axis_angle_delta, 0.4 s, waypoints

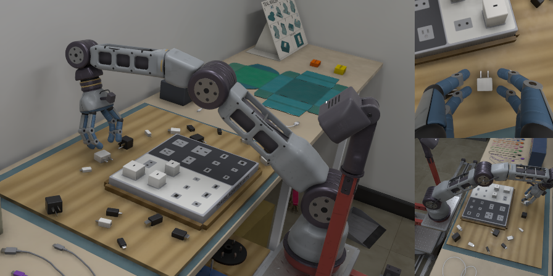R 939 151 78, -39 8 -92, 21 98 -1, 49, tips 19 -32 147, 18 32 147, -18 32 147, -18 -32 147. Base. Camera 108 1214 789, 39 -81 -45, -87 -48 11

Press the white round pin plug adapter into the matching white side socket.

position: 0.4 0.1 -0.6; rotation: 0.24 0.79 -0.56 0.5; gripper: 4.9; thumb: 0.0 0.0 0.0; index: 0.0 0.0 0.0; middle: 0.0 0.0 0.0; ring: 0.0 0.0 0.0
base: 0.0 0.0 0.0
